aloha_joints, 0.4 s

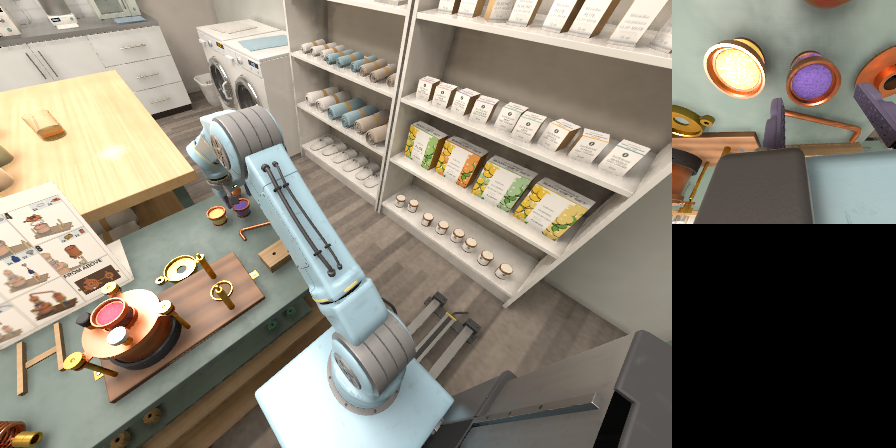R joints 1 48 3 77 -20 64 -25, 675 13 70, 1 1 -100, 18 -98 0, 69. Torso joints 418. Base. Camera 0 134 643, 51 -43 -75, -65 -76 0
[0.009, 0.829, 0.052, 1.350, -0.344, 1.118, -0.433, 0.96, 0.418, 0.000, 0.000, 0.000]

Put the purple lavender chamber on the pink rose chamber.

[0.005, 0.851, 0.048, 1.343, -0.345, 1.106, -0.425, 0.96, 0.418, 0.000, 0.000, 0.000]
